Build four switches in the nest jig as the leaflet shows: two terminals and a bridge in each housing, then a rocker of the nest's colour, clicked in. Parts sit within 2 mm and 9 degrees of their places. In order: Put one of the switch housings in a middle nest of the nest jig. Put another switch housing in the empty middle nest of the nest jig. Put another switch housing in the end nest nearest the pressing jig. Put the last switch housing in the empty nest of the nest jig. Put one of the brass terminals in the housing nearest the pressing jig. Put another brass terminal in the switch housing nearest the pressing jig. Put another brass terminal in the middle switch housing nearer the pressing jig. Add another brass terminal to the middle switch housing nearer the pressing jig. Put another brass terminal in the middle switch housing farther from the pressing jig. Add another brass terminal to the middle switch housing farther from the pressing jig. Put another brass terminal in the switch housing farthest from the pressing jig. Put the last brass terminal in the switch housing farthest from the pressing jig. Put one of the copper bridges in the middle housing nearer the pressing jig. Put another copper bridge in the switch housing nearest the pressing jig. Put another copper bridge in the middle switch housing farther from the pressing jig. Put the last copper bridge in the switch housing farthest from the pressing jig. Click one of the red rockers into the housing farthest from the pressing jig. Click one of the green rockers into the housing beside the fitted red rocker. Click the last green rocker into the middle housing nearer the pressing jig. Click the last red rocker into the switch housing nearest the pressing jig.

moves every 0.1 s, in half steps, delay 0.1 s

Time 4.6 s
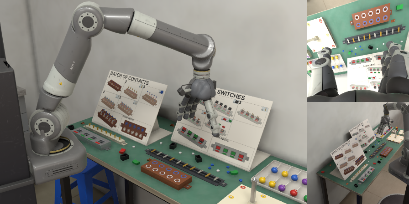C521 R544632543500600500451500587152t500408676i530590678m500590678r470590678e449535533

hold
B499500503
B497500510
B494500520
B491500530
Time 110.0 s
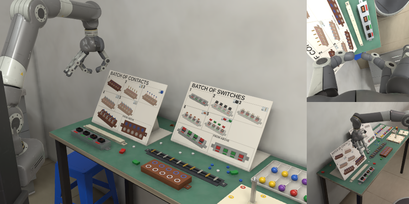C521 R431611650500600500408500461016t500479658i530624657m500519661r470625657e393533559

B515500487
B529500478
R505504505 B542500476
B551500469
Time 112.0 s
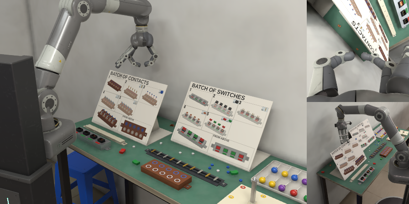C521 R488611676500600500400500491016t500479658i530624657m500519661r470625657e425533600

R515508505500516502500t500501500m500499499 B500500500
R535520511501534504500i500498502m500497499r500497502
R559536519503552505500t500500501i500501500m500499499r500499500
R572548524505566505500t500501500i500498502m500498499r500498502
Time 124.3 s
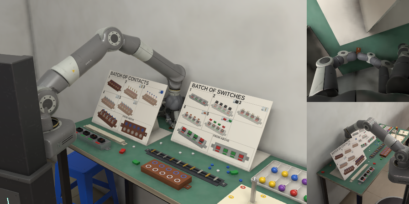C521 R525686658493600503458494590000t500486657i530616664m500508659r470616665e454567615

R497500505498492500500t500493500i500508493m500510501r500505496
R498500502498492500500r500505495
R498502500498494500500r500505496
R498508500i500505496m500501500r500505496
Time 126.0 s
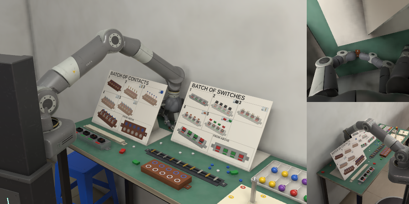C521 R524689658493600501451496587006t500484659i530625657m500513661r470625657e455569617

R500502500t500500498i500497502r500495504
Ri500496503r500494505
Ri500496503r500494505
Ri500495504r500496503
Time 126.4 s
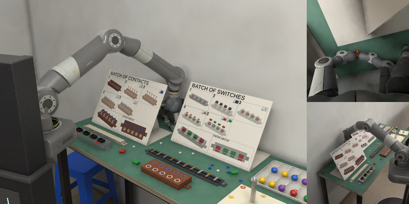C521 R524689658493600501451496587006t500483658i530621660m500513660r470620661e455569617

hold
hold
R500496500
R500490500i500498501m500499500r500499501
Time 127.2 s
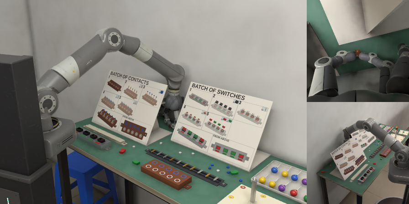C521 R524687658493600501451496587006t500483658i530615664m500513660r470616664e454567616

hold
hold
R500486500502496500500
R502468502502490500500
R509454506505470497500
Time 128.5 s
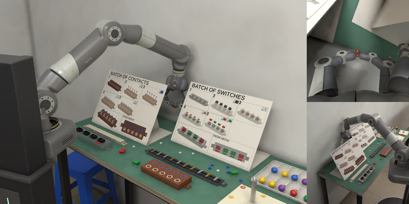C521 R529659663492599512407488535006t500483658i530615664m500513660r470615664e456557604

R472420504501520504500
R460414502499536504500
R447410501499546504500
R438412494499546504500
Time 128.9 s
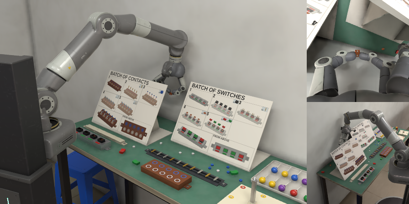C521 R523641663491599514413485547006t500483658i530615664m500513660r470615664e449548601

R430420488497544505500
R423432481497538505500
R415444475499532504500
R410464469498530502500
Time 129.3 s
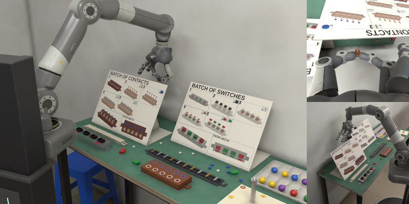C521 R508623661494598516434484573006t500483658i530615664m500513660r470615664e433533595

R407484464496528503500
R400508461499528504500
R395524458499530504500
R400534461496530503500
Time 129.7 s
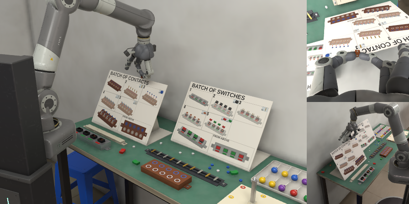C521 R486619653496598517453483587006t500483658i530615664m500513660r470615664e415522582

R410542467496530503500
R414552471495536503500
R414560471495542503500
R411568473493548504500
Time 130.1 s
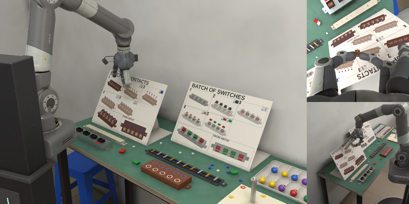C521 R465629645499599516477485596006t500483658i530615664m500513660r470615664e404518571

R409574474493552506500
R411578475493556506500
R413578475493556506500
R416580476495556507500
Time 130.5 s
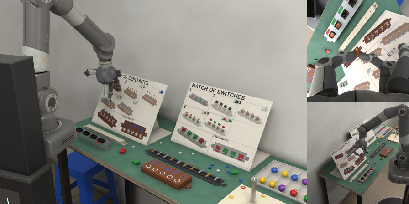C521 R448643640501599511511489599006t500483658i530615664m500513660r470615664e399517568

R418582478495554507500
R429578480495548507500
R440572484497542507500
R454562487499532506500
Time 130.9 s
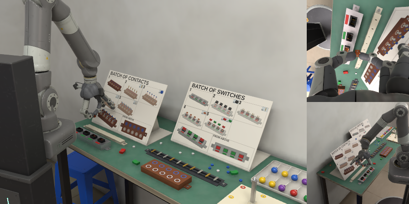C521 R428664634500600506555495584006t500483658i530615664m500513660r470615664e400518574

R467552490501522504500
R483540495500512502500
R493530497500506502500
R498516498
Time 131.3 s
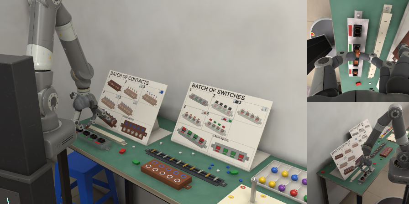C521 R420675632499600505569497572006t500483658i530615664m500513660r470615664e402520584

hold
hold
hold
R500504500500502500500
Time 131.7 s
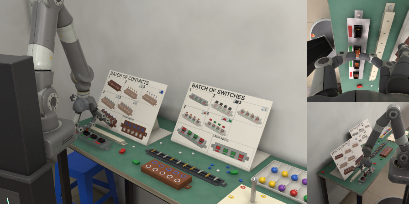C521 R420678632498600506570497571006t500483658i530615664m500513660r470615664e403521586

R500510500500504500500
R500512500
R500508500
R500506500
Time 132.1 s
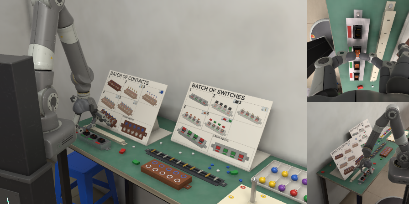C521 R420680632498600506571497570006t500483658i530615664m500513660r470615664e403522588

hold
R500502500
hold
hold
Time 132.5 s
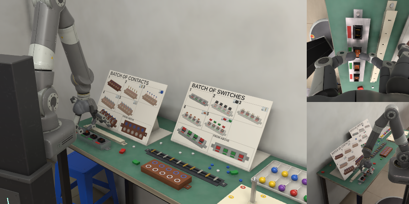C521 R420681632498600506571497570006t500483658i530615664m500513660r470615664e404522589

hold
R500498500m500499499
R500496500t500501500m500499500
R500490500t500498500m500502500
R498480502500498500500t500497500m500503500
R493468516500488498500t500494500i500501499m500507500r500501499
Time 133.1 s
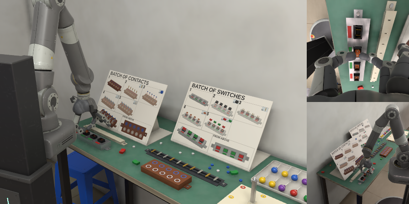C521 R420680632498600506571497570006t500483658i530615664m500513660r470615664e403522588

R484458534498476498500t500493500i500505496m500509500r500505496
R475460556497458496500i500507495r500507494
R467468578497442495500r500507495
R464478595496436493500i500505497r500505496
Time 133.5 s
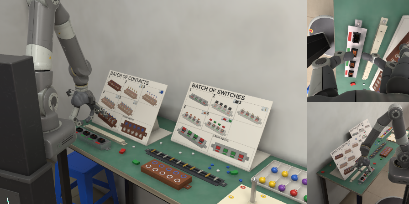C521 R416671639499600505557497582021t500476658i530619661m500521660r470619661e400520584

R466488601497440495500i500503498e489520557
R477496599497452495500r500501499
R491502598497468496500
R505510605495484497500
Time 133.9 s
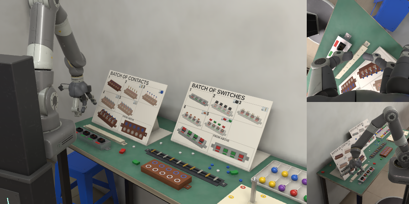C521 R409668661503600502515498599024t500475658i530625657m500523660r470624658e398524596

R515516613493492497500
R522520618491500498500
R528522619493504497500
R534522616493504497500
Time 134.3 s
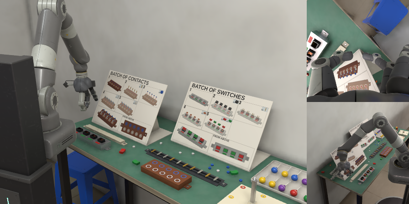C521 R412671685505600495507504600025t500475658i530625657m500523660r470624657e399536616

R537522611493502497500
R546522603496496499500
R557522590498488500500
R573518567500478502500
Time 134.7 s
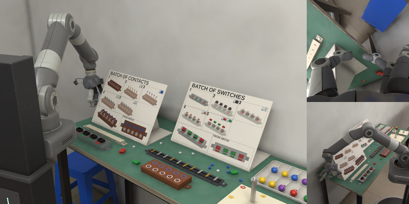C521 R420676710506599489508511599025t500475658i530625657m500523660r470624657e403556634

R587514545500466502500
R603510526503452504500
R617510511503444505500
R618508498505444505500
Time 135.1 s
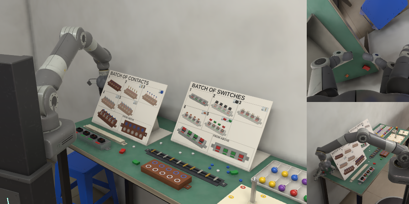C521 R436680721507599488487512598025t500475658i530625657m500523660r470624657e413570641

R610506490505446505500
R603500483507446505500
R599500476509450502500
R592502471511458502500
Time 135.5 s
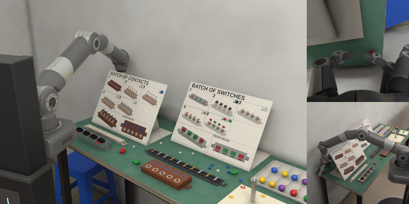C521 R464681719506600495442507581025t500475658i530625657m500523660r470624657e429573637

R579502469511466502500
R562502475510478500500
R543502481508488500500
R520502490504494499500
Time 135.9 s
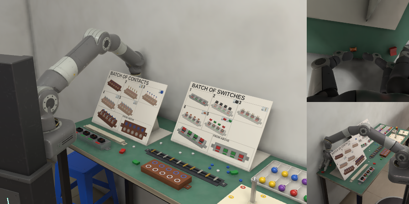C521 R482682713505600504422501563025t500475658i530625657m500523660r470624657e441571630

R507500496
hold
R500500500500500500500
hold
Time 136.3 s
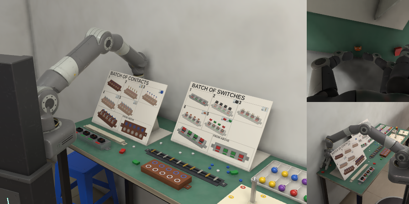C521 R484682712505600506421500561025t500475658i530625657m500523660r470624657e442570628

hold
R498514500498502502500
R498530500496502503500
R500536500
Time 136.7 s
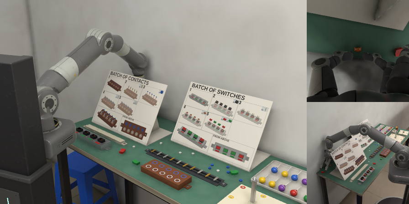C521 R484683712504600506421500561025t500475658i530625657m500523660r470624657e443571628

R500530500
R500520500500502500500
R500512500
hold
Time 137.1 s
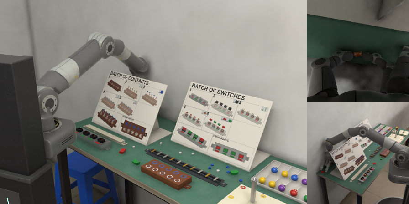C521 R484690712503600504422500562024t500475658i530625657m500523660r470624657e444575630

hold
R500502500t500505500m500496500
hold
Rm500496500
Rt500503501m500496501
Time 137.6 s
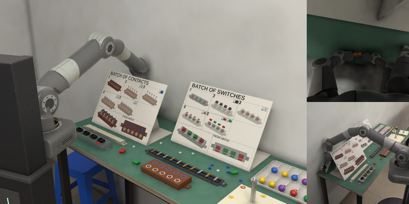C521 R484690712503600504422500562019t500478657i530625657m500520659r470624657e444576630

Rt500503501m500496501
Rt500499500i500499501m500499500r500499501
Rt500499499i500497502m500499499r500496504
Ri500497503r500494505
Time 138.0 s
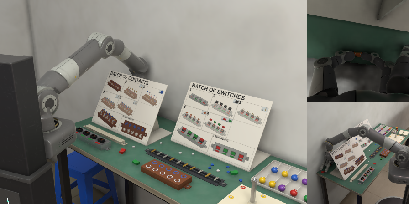C521 R484690712504600504422500562016t500479659i530624657m500518661r470624657e444575630

Rt500501499i500497502m500497499r500495504
Ri500494504r500498502
R500500500i500495504r500497502
R500496500i500494504
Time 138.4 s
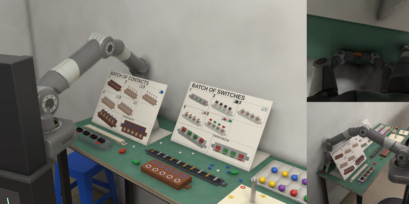C521 R484690712503600504422500562016t500479657i530622659m500518660r470619662e444576630

R502492500i500496504r500498501
R502486500i500496503r500499501
R500486500
hold
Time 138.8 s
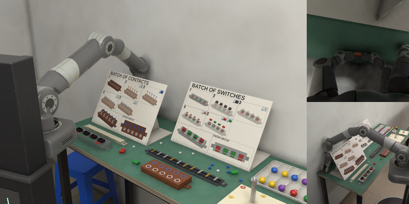C521 R484689712503600504422500562016t500478658i530617663m500518660r470616664e444575630

R500498500
hold
hold
R500490500
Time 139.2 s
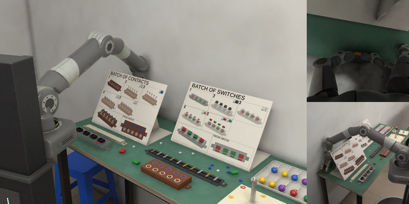C521 R484688712503600504422500562016t500478658i530615664m500518660r470616664e443574630

R498480500
R494474501
R487474505498502500500
R474476511494506499500
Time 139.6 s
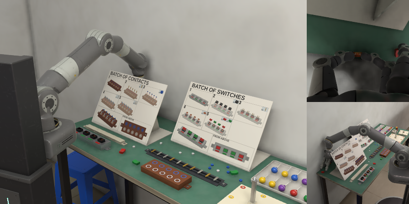C521 R483683712503600504422500562016t500478658i530615664m500518660r470616664e443572629

R459480519491510498500
R440488525491522496500
R426496527491534496500
R419500525493544493500
